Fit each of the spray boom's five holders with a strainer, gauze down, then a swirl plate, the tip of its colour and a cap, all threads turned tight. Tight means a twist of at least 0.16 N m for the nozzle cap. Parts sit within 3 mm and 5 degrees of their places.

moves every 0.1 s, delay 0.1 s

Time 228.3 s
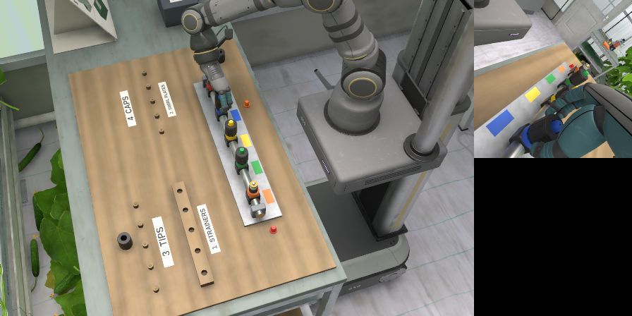C554 R489753481499600500560500420035t512515605i520563605m505563605e541673489

R500500500500444499500
R500500500500464499500
R500499500500481500500
hold
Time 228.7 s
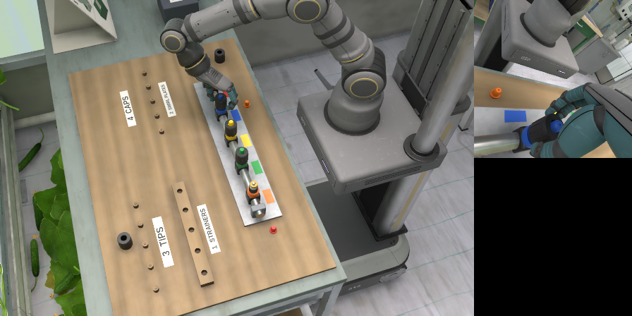C554 R489753481500600500591500460035t512515605i520563605m505563605e536676487

hold
hold
R500500500500501500500t500502500i500499500m500498500
R500500500500502500500t500505500i500496500m500495500
R500500500500506500500t500505500m500495500
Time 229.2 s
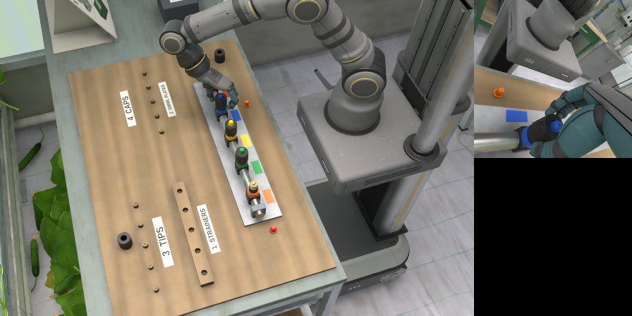C554 R489753481500600500592500460030t513518605i520561605m505560605e536676487

R499500500500512500500t500505500i500496500m500495500
R500500500500524500500t500499500i500496500m500495500
R500500500500537500500t500499500i500496500m500495500
R500500501500552500500i500496501m500500499
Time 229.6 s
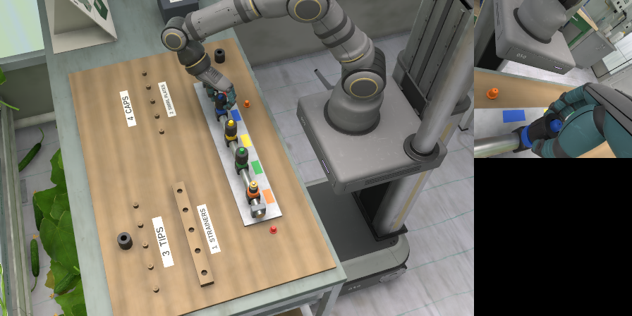C554 R489753481500600500580500441026t512518605i520557605m505556606e538675488

R499500500500564500500t501502499i500501500m500499499
R499500501500572500500t501509498i500499499m500496498
R499499500500575500500t501514497i500496498m500493498
R499499501500575500500t502516496i499493498m500492497
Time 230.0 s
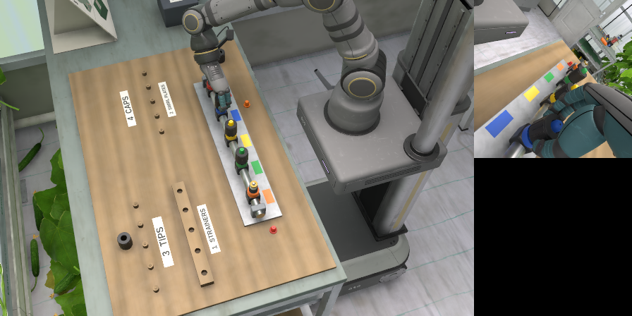C554 R489753481500600501516501401024t512520604i520557605m505556605e548669489

R500499500499575500500
R500499500500575501500
R500499500500574501500
R500499500500567500500t503514497
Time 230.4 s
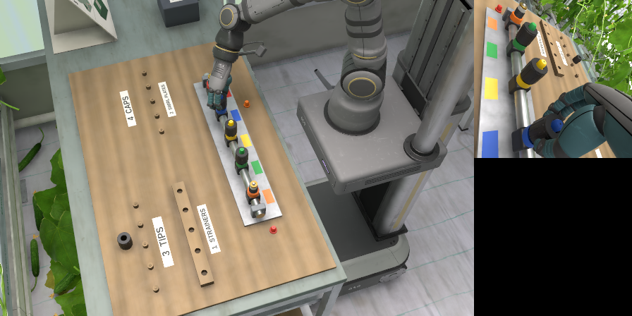C554 R489753481500600501435501424023t512520604i520556605m506555605e567663486

R500499500500559500500
R500499500500552500500
R500499500500547501500
R499498500500543501500e515502472
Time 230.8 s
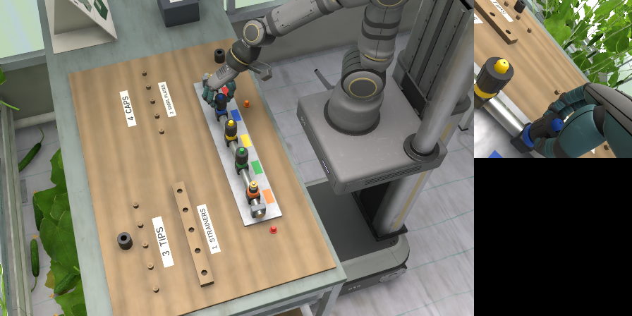C554 R489753481501600500402501480023t512521604i520557605m506556605e578662482

R499498499500541501500
R499498499501541500500e504508450
R499498499501545500500
R499498500501550500500
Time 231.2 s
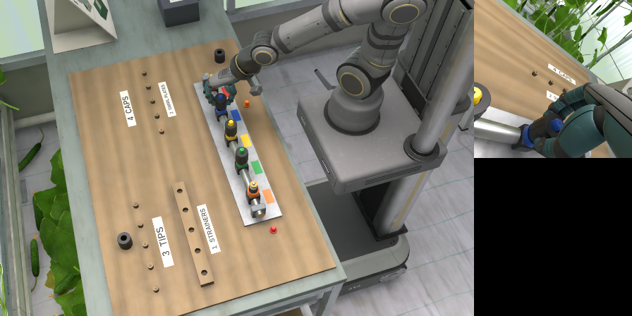C554 R489753481500600500404500527023t512521604i520557605m506556605e581665467

R499499500500557500500
R499499500500565500500e480541425
R499499500500571500500
R500499500500574500500
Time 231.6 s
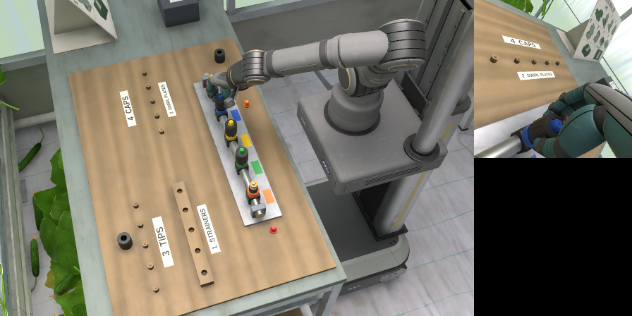C554 R489753481500600500445500583023t512521604i520557605m506556605e576677442

R500499500500575500500
R500499500500575500500
R500499500500575500500
R500499500499575500500e435528508
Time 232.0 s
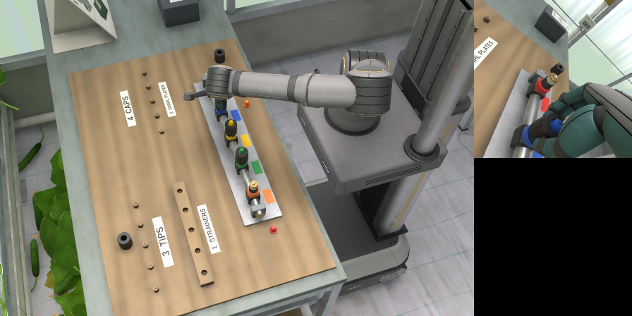C554 R489753481500600500527500596023t512521604i520557605m506556605e558692432

R500499500499570500500
R499499500499560500500
R499498500500543499500
R499498500499525500500
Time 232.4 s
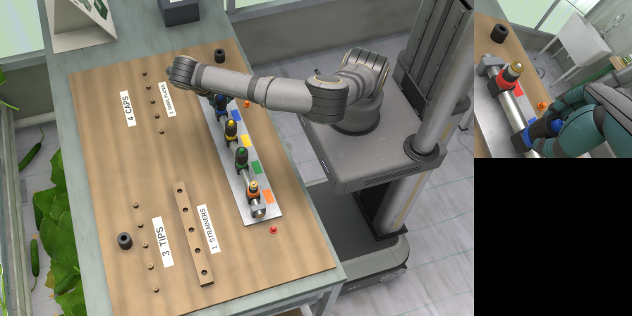C554 R489754481500600501584500554023t512520604i520556605m506555605e541699436

hold
hold
hold
R500498500500499500500t502511497i499495499m499494498
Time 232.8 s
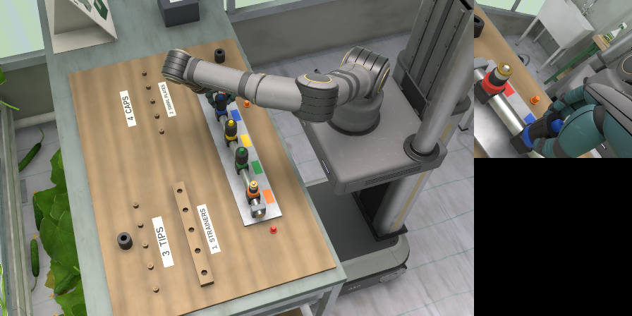C554 R489754481500600500589500545023t512520604i520556605m506555605e539699437

R500498501500498500500t501504500i500498500m500498500
R500498500500496500500t500499500i500501500m500501500
R499498500500493500500t500499500i500501500
R499499500500484500500t500499500i500502500m500502500
R499499501499472500500t500498500i500503500m500503500e521489492
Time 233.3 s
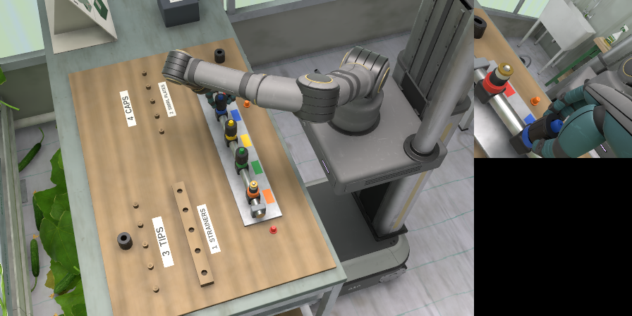C554 R489753481501600500587499550026t512518605i520558605m505557605e540699437

R500499501499454501500t500496500i500504500m500505500
R499499501499438501500i500503500
R500499500500428500500t500498500i500502500m500504500
R499499500501424500500i500501500m500502500
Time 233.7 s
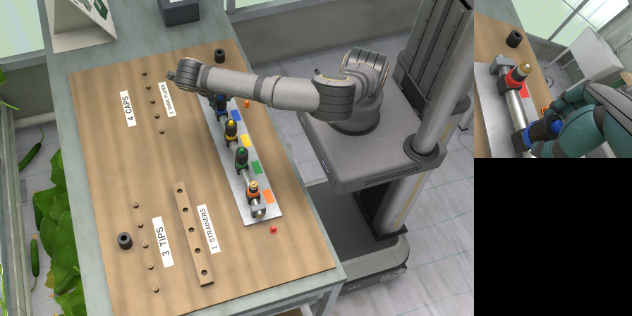C554 R489753481500600499540501592034t512515605i520562605m505562605e555692433

R499499500501423500500i500501500e564459516
R499499500501423500500
R499500500500422500500i500501500
R499500499500424500500
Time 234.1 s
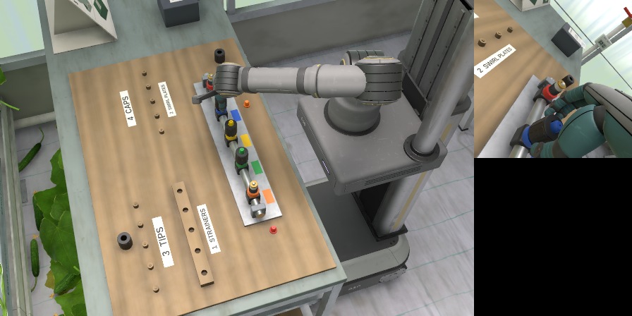C554 R489753481500600500464500593035t512515605i520563605m505563605e574678442

R499501499500432501500
R500502499500441501500
R500502500500448501500e506477567
R500502500500453500500
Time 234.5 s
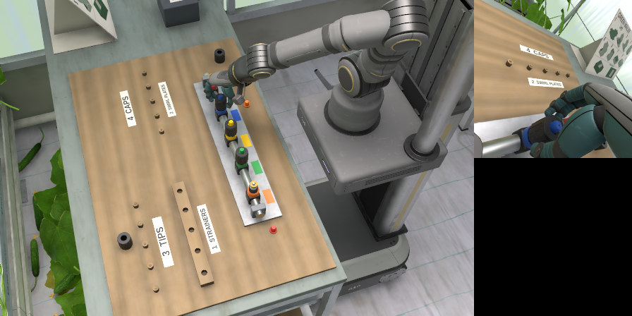C554 R489753481500600499409500541035t512515605i520563605m505563605e581665466

R499501502501457500500e497491549
R499501502501460500500
R499501502501460500500
R499500501501454500500
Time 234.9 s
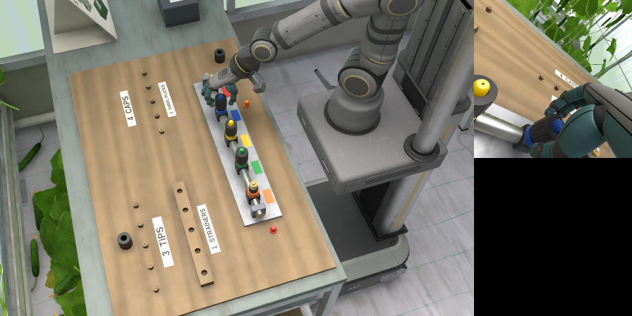C554 R489753481501600500400501493035t512515605i520563605m505563605e579663481

R499499500500447500500
R498498500500439501500
R498499500500432501500
R499500501500427501500
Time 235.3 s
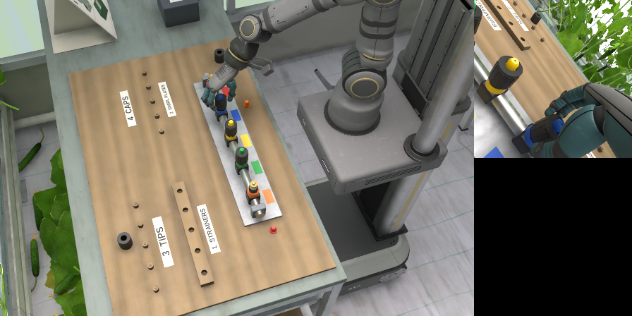C554 R489753481501600500423501437035t512515605i520563605m505563605e568663485

R499500501499424500500
R500500501499423500500
R501500500499423500500
R501500500500423500500
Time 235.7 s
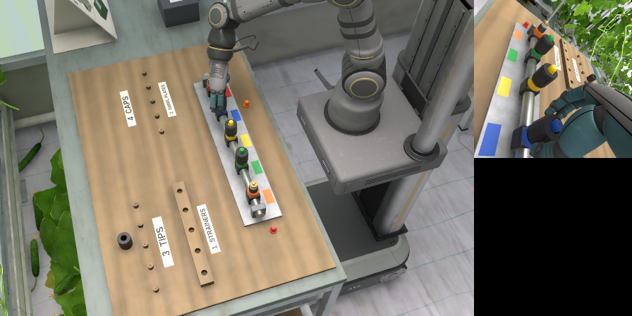C554 R489753481500600500499500400035t512515605i520563605m505563605e549668488

R501500500500423499500
R500500500500428499500
R500500500500439499500
R500499500500455500500
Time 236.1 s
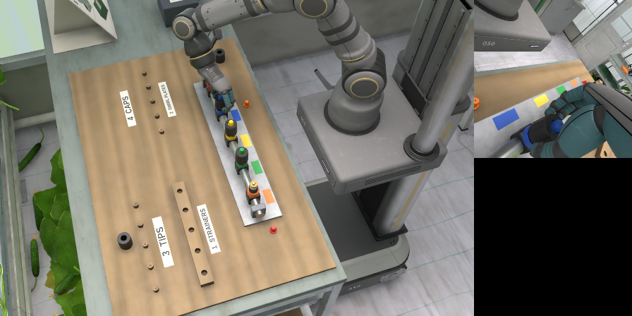C554 R489753481500600500575500434035t512515605i520563605m505563605e537675487

R500499500500474500500
hold
hold
hold
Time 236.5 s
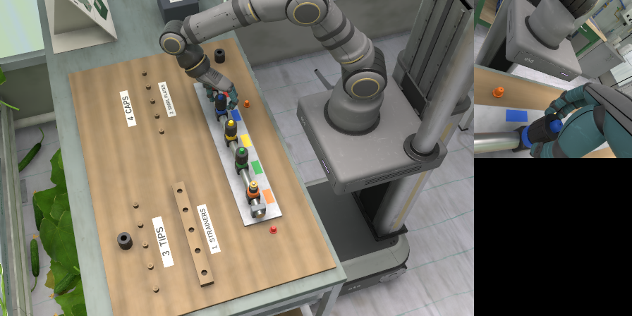C554 R489753481500600500592500461035t512515605i520563605m505563605e536676485

R500500500500501500500t501503500i500498500m500498500
R500500501500502500500t501506500i500495500m500495500
R500500501500506500500
R499500501500512500500t500505500i500495500m500495500
R500500500500524500500t500499500i500495500m500495500
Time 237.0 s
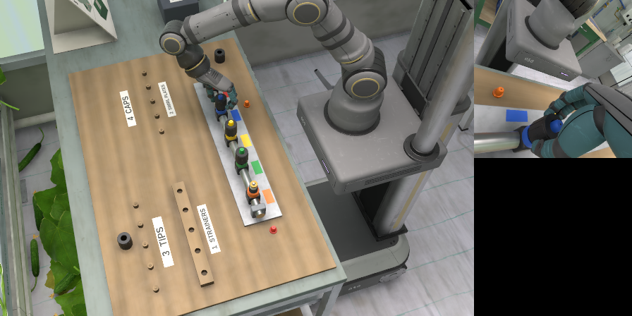C554 R489753481500600500591500458027t513519605i520559605m505559605e536676486

R500500500500537500500t500499500i500495500m500495500
R500500500500553500500t501506499i500498499m500498499
R499499500500564500500t502517496i499495499m500495498
R498499500500572500500t503526492i498491497m499491496
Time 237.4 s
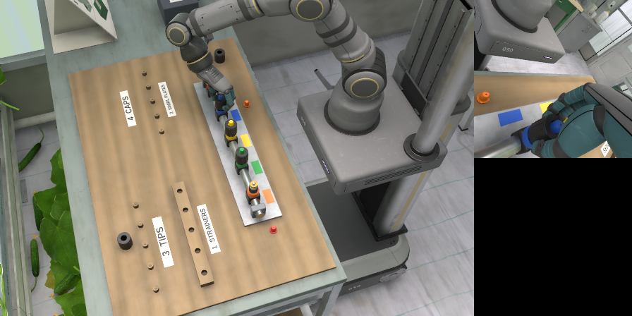C554 R489753481500600500563500423024t512519605i521556605m505556605e541673488

R499499500500574500500t503527491i498489497m499490496
R499499499500575501500t503526491i498487496m499488495
R499499499500575501500
R499499500500576501500
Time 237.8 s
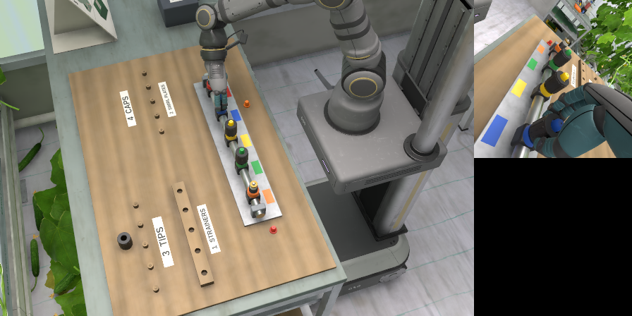C554 R489753481500600501483501401021t512521604i520555605m504555605e557665487

R499499500500574500500t503527490
R500499500500567500500
R500499500500559501500
R500499500500553501500
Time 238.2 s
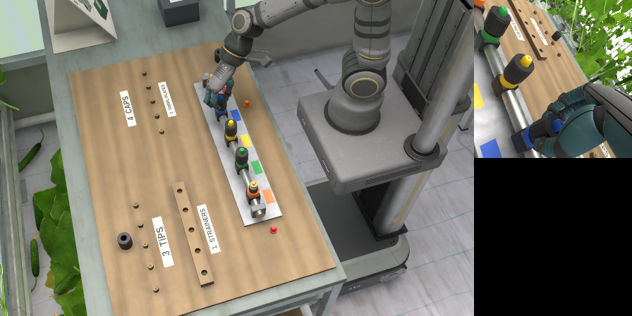C554 R489753481501600501416501446021t512522604i521555605m504555605e574662484

R499499500500547501500
R499499500500542501500
R498498500500539501500
R498498500500539500500
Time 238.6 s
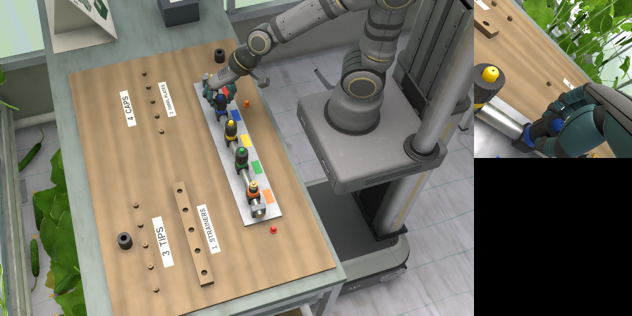C554 R489753481500600500400500497021t512522604i521556605m504556605e580663478

R498498500500544500500e500510446
R498498500500549500500
R499499501500554500500
R499499501500555500500
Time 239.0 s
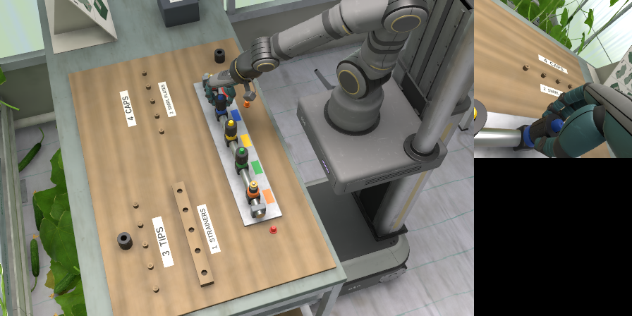C554 R489753481500600500411500546021t512522604i521556605m504556605e580667459

R499500501500555500500
R499500501500553500500
R500499501500551500500
R500499500500549500500
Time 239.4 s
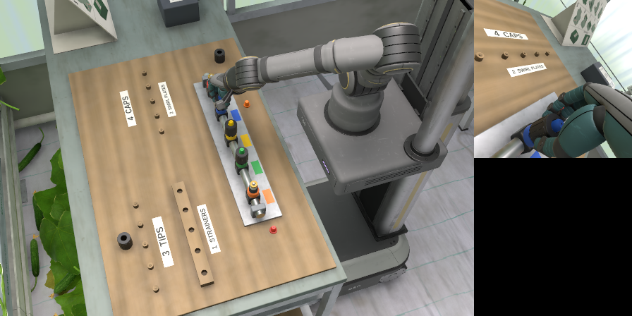C554 R489754481500600501454499589021t512522604i521556605m504556605e572677442

R500499500499548500500
R500499501499548501500
R500499501499548501500t506525491
R501499501499549500500
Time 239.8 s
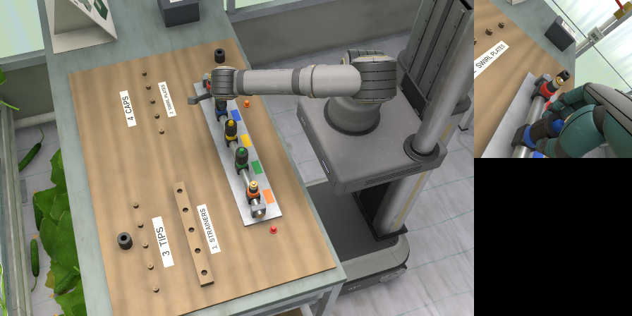C554 R489754481500600501508499600021t507522604i521555605m505556605e561687435

R501499500499545500500t512526491i497488496m500487495
R501499500499536500500
R500499500499526500500t516525491
R500500501500497500500
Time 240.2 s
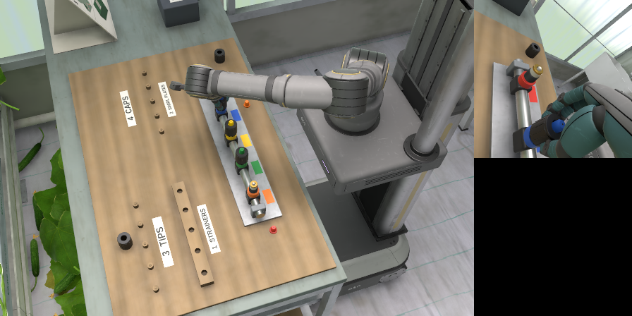C554 R489754481500600501553499585019t504523603i521554605m506555605e550693434

Rt518526491
hold
hold
Rt517527490i497488495
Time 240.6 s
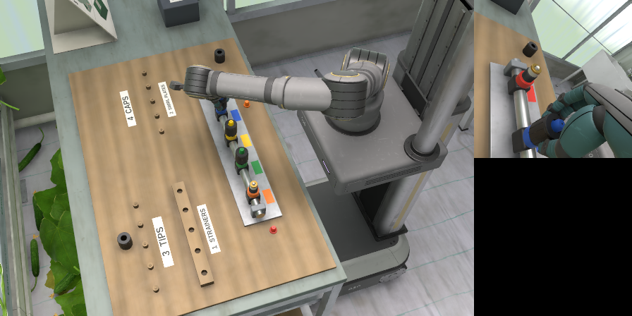C554 R489754481501600502547498588020t506522604i521554605m506555605e552692434

R499500501500500500500
hold
Rt518527490
hold
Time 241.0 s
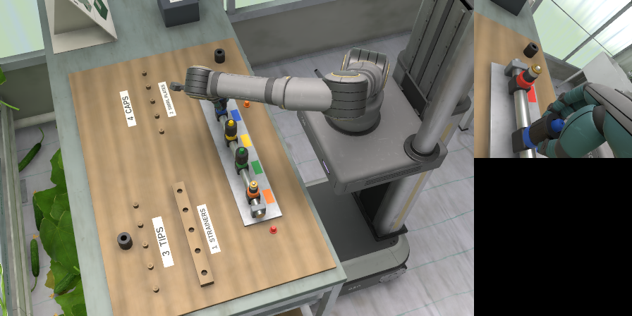C554 R489754481501600503547497588020t507522604i520555605m505555605e552692433

Rt513525492i497488497m499490496
Rt508512498i499495499m500495499
R499499501499500501500t500499500i500500499m501500500
R499499501499498501500i500501500m500501500
R499500500499496501500t501499500i500502500m500502500
R499500500499490500500t502499500i500503500m500503500
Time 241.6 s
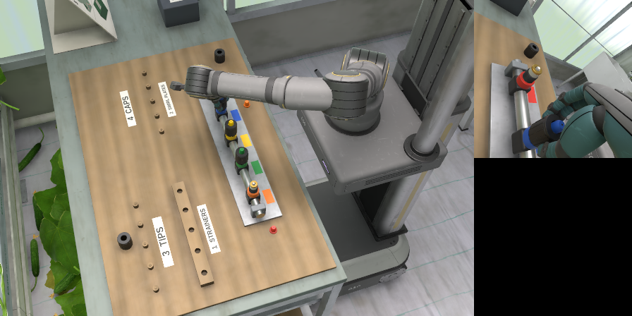C554 R489754482500600502545498589024t505519604i521556605m505556605e553692433

R499499500499483500500t502497500i500504500m500504500
R499498501499466500500t505495500i500506500m500506500
R499496500500449501500t506496500m500504500
R500495500500436501500t505499500
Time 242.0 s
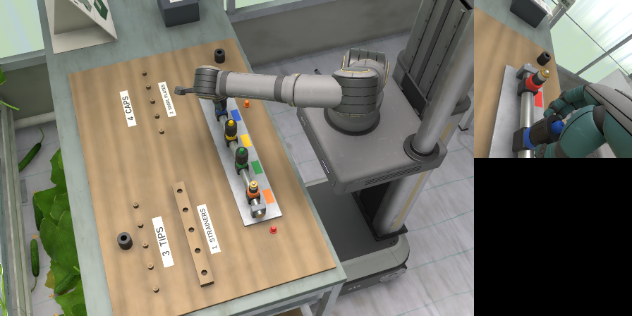C554 R489753482500600501514499599034t509515604i521561605m506562605e561688434

R501493500500430501500
R500491501500428500500
R500490500501428501500
R499491500501432501500
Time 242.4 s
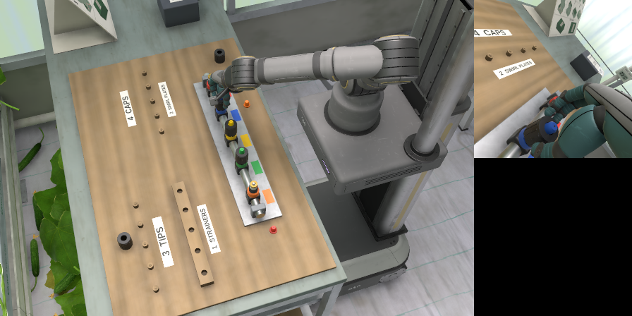C554 R489750482498600500430499571034t512515604i521562605m506562605e579673448

R500492500501439501500e523470571
R500493500501445500500e514479566
R499490501501450500500e509487559
R499488502501455500500e505492551
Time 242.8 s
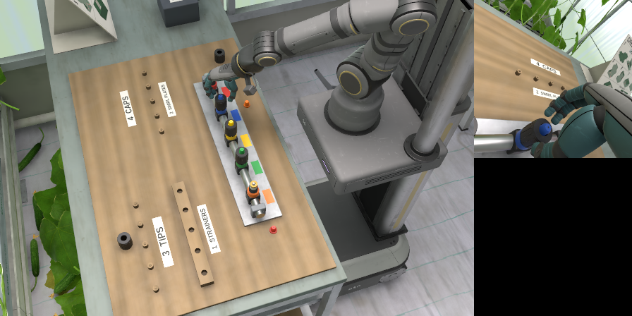C554 R489747481498600499402498522034t512515604i521562605m506562605e585664471

R499485503
R500482502500488500500
R502477503500505500500
R505475505500516500500
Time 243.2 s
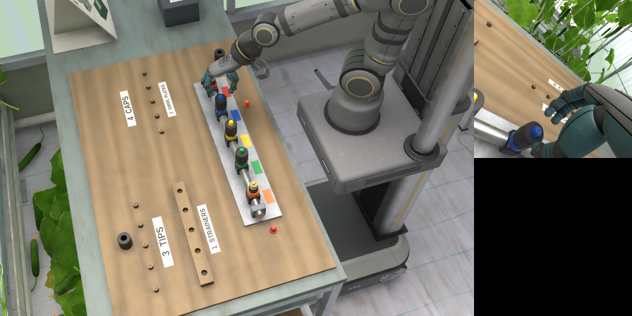C554 R490742482498600499400498499034t512515604i521562605m506562605e588664477

R510482509500522500500
R514495512500526500500
R519513516500536499500
R523528519500547498500
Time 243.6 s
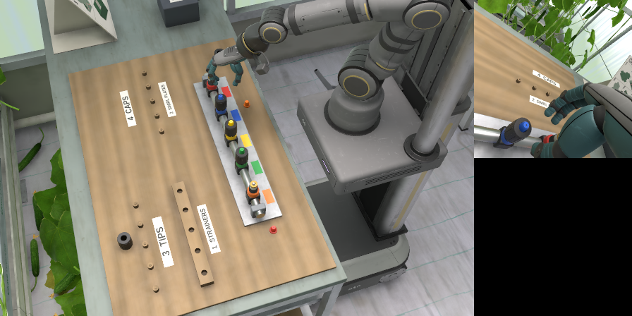C554 R494739485498600499404498528034t512515604i521562605m506562605e593667468

R524540520500558498500e484525431
R523547519500562498500e470530429
R521551518500560499500e460532437
R520551517499554499500e456529452
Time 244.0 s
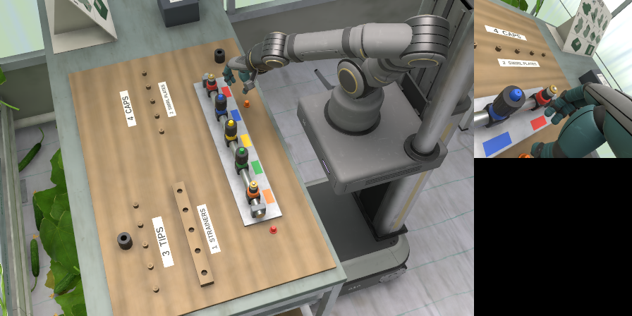C554 R502753492499600500442500582034t512515604i521562605m506562605e587676445

R516542514499540499500
R511530509499526499500
R505516505500513499500
R502507502500505500500
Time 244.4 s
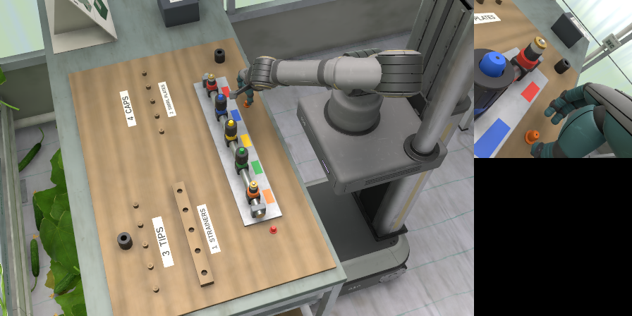C554 R506764495500600499477501597034t512515604i521562605m506562605e576682437

hold
hold
hold
hold
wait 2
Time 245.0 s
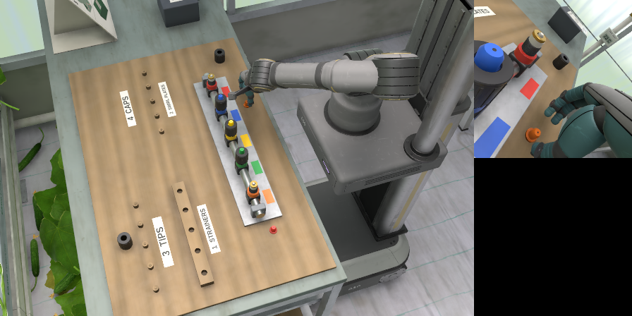C554 R506765495500600499478501597034t512515604i521562605m506562605e576682437

R498500501
hold
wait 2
R500504500t501502500i499499500m500498500
R500508500t501505500i499496500m500495500
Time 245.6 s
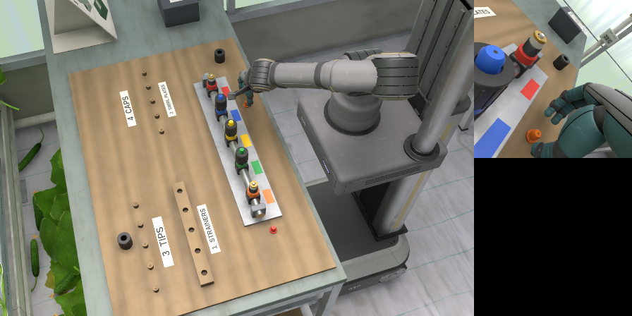C554 R506765496500600499478501597034t512515604i521562605m506562605e575682437

R500511500
R500512500m500495500
R500510500t500503500i500497500m500495500
R499507500i500497500m500495500
